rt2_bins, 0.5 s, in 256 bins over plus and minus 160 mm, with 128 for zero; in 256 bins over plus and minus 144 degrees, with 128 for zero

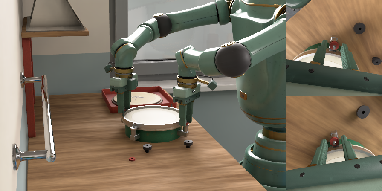R 578 -86 68, 0 -1 -100, -71 -71 1, 32. L 400 92 68, 1 0 -100, 71 71 1, 32. Base. Camera 859 1525 583, -20 -94 -28, -98 21 0

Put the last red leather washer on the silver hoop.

0 116 126 150 128 128 135 181 140 135 153 128 128 121 181 128 128 128
